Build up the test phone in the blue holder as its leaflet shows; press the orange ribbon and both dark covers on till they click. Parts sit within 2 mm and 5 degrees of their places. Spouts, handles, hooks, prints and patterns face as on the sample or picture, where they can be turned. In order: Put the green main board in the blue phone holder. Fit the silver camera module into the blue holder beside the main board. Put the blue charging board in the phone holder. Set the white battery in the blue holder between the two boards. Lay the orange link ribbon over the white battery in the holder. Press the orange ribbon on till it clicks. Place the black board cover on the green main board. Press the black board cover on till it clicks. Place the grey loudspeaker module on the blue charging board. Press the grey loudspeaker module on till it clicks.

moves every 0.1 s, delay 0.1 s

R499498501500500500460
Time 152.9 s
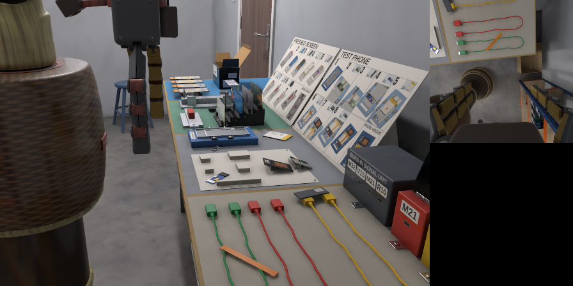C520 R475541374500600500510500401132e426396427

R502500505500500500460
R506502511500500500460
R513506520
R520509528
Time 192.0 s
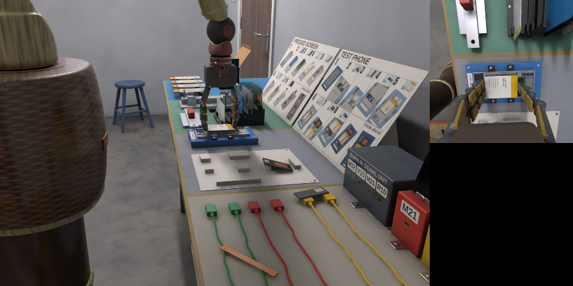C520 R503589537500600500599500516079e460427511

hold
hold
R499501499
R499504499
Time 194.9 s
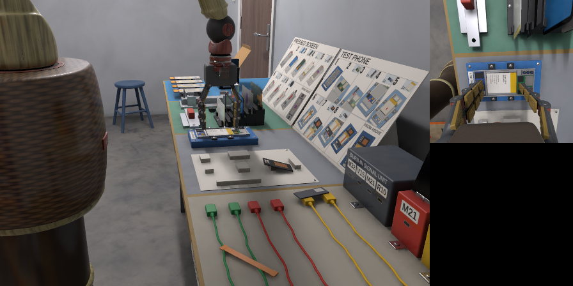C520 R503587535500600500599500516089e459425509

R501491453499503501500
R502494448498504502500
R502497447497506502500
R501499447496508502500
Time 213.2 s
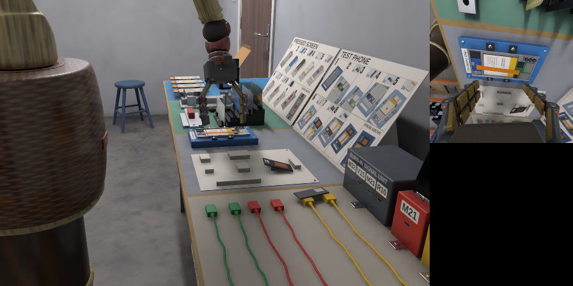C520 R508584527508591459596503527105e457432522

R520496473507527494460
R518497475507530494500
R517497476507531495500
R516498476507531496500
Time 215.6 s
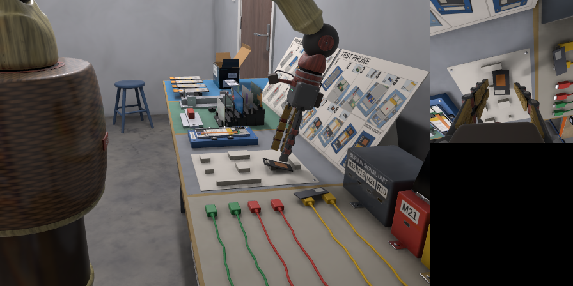C520 R542589481475597498498497400064e486446476

R495512500498499498500
R495511499
R496507499
R498503499
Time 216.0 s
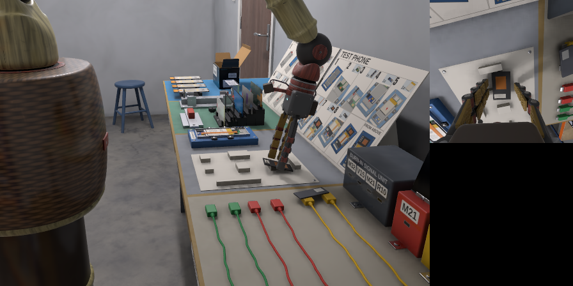C520 R541595481476597496498495400064e487449477

hold
hold
R499500499500500500478
hold
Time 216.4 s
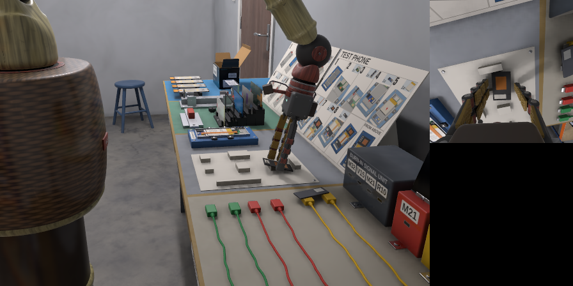C520 R541595481476597496498496400064e487449477

hold
hold
hold
hold
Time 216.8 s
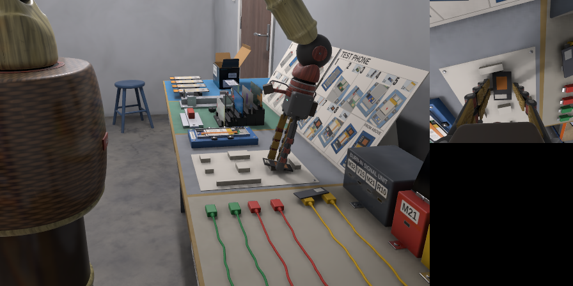C520 R541595482476597497498496400053e487449477

R498501497499500500500
hold
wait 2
R499494498
R501485499
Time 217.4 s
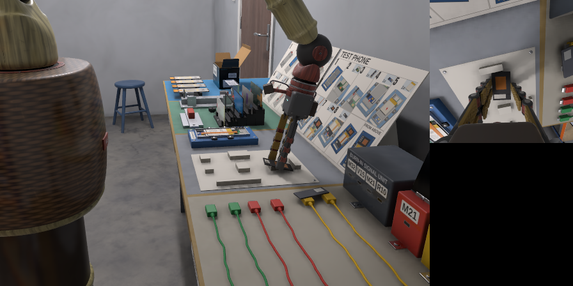C520 R541595481476597497498496400046e487449477

R503473503499503499500
R500467508498508498500
R493474522497517496500
R485487536495526495500
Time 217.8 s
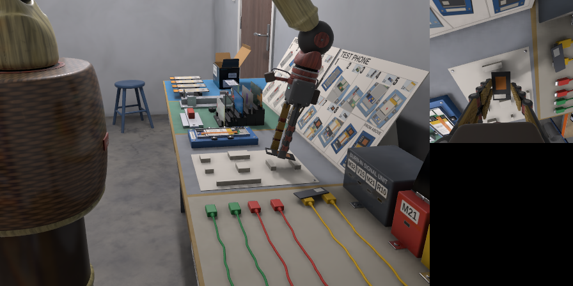C520 R542586483478597496493494400046e484442478

R481495543495532494500
R482497543496533494500
R482498541497533494500
R482498540497534494500
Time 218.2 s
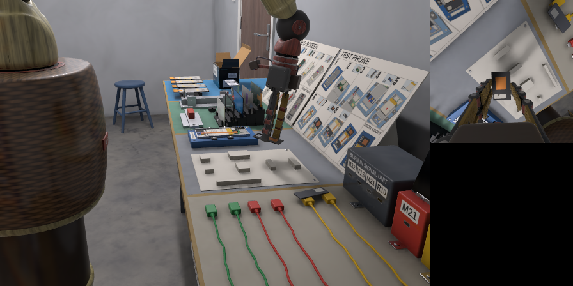C520 R535583500485599497451490414046e477435487

R482498540498534493500
R483498541499534493500
R481499542500534494500
R482500542501532495500
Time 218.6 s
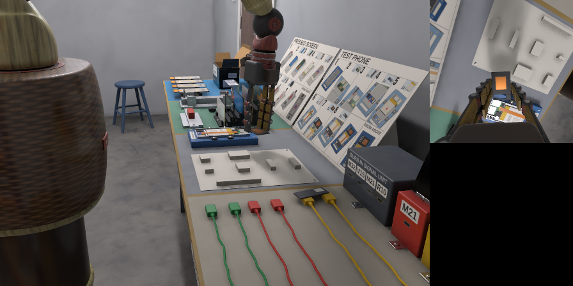C520 R528583518494600498414494449046e470431497

R483502538501524496500
R485504533501515497500
R489507523501508499500
R493508512
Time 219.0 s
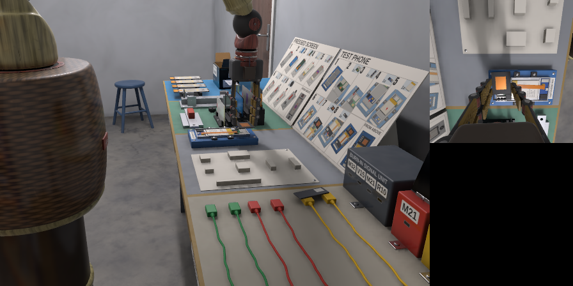C520 R521584535500600500402500482046e465430507

R498505504
hold
hold
hold
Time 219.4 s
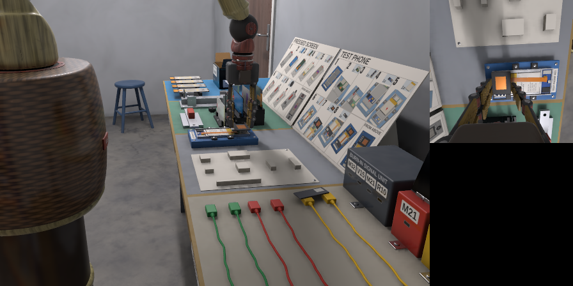C520 R519587539500600500401500485046e465432509

R498501500
R499504500
R499506499
R499505499500499499500
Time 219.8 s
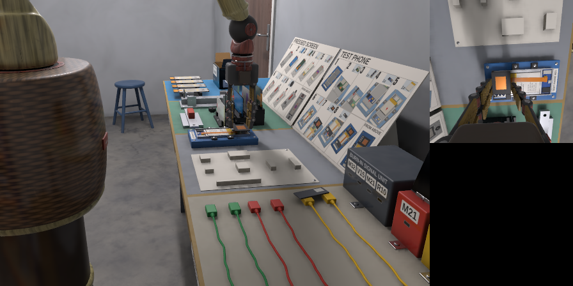C520 R519588539500600500401500485046e465433510

hold
hold
hold
R499499499500500500510
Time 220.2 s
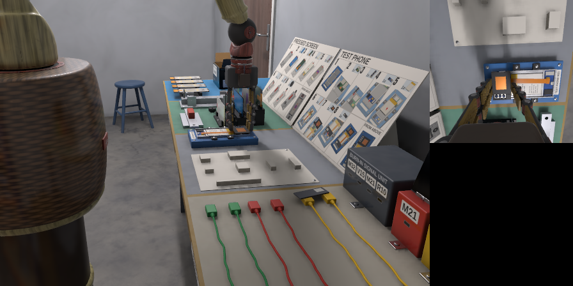C520 R519590539501600500401501484046e466434510

hold
hold
hold
hold
hold
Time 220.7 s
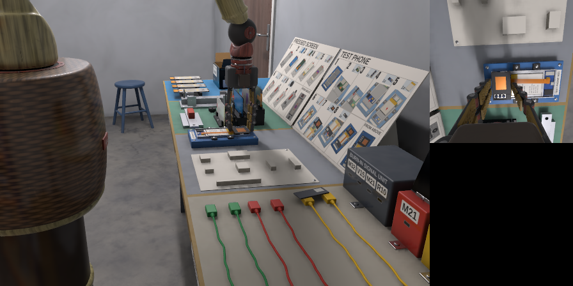C520 R519590539501600500401501484054e466434510

R499495499
R499492499
R499491499
hold
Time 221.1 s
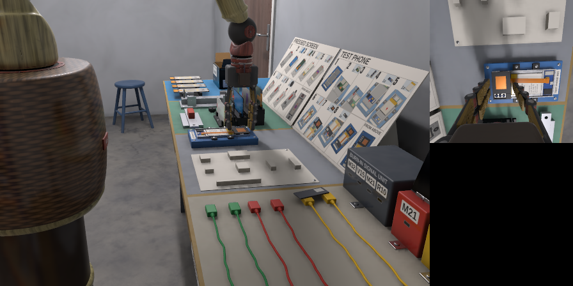C520 R519589539501600500401501484056e465433510

hold
hold
hold
R499498499500500500460
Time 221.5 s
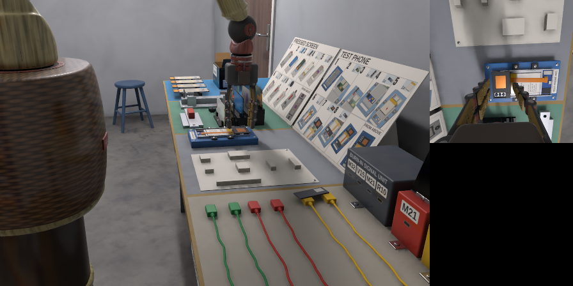C520 R519588539501600500401501484056e465433510

R499498499500500500460
R499498499500500500460
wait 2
R499498499500500500460
hold
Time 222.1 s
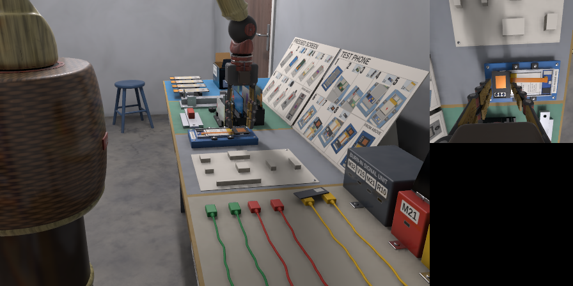C520 R519588539500600500401500484045e465433510

hold
hold
hold
hold
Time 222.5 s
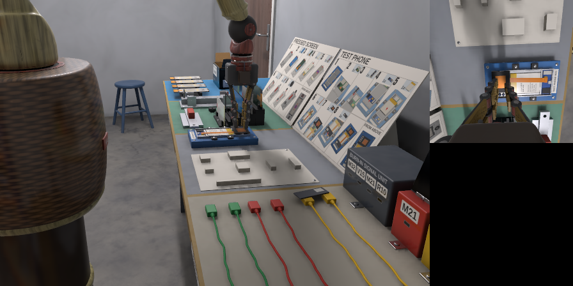C520 R519588539500600500401500484015e465433510

hold
R500501499
R500505498
R500508497
R499508497
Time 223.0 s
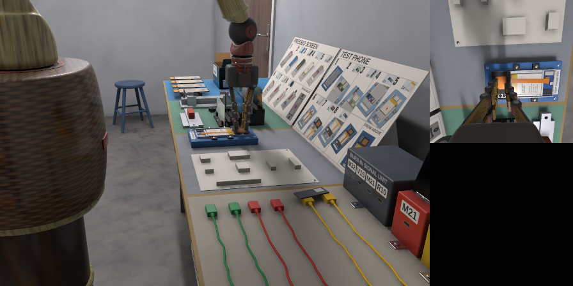C520 R519590539500600500401500484015e466434510

R499511498
R499515498
R499517498
R499516498
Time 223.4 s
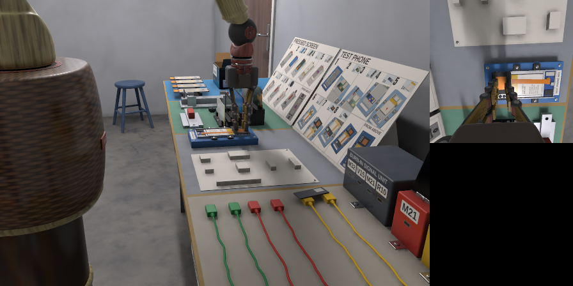C520 R519590539501600500401501484016e467435510

hold
hold
R499508497500500500540
R500499494500500500540
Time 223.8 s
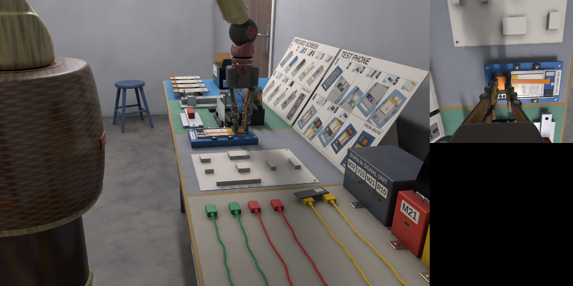C520 R519590539500600500401500484016e467436510

R504488481500500500540
R508479466500499499540
R512477455501498499540
R513484449500497499540
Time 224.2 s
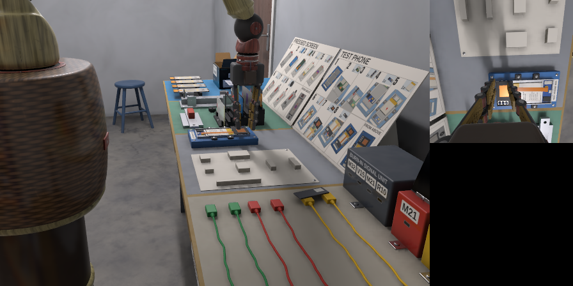C520 R523585530500600500401500483034e467431505

R515493447499496500540
R517497449499496500540
R518500448500496500536
R518499447500496500500
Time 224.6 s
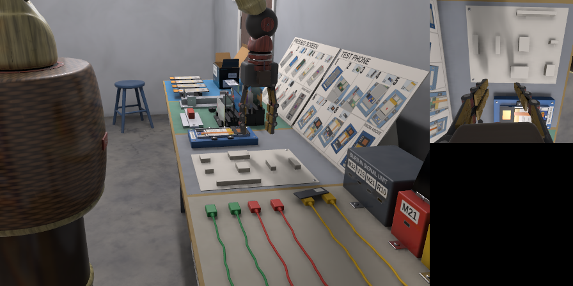C520 R530583507500600500403500478069e469428492

R517498447499496500500
R516498447499496499500
R515498447499496499500
R516499447499496500500
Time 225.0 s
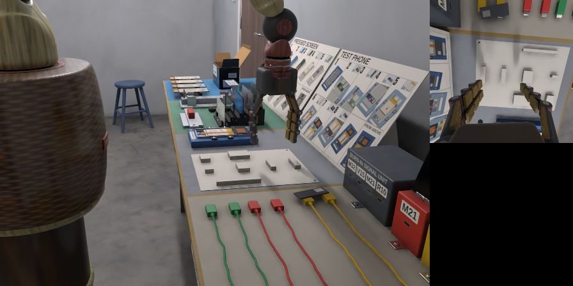C520 R538583485500600501404500472092e473430479

R517499448499495500500
R517499448500495500500
R517499448500496499500
R516500448499497499500
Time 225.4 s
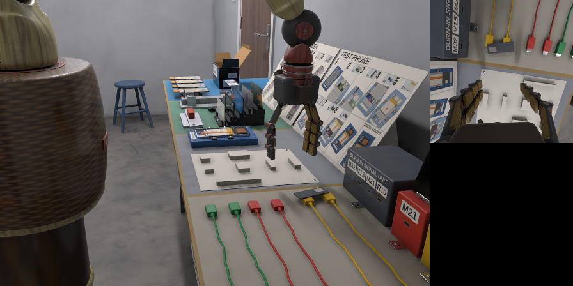C520 R545583462500600501406500465092e477433466

R514503453499498500500
R513505461
R507509475499499500500
R504509487
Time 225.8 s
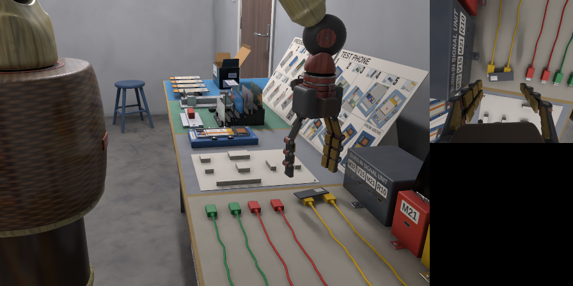C520 R552585443499600501407500463092e480438455

R500505496
hold
R499498501
hold
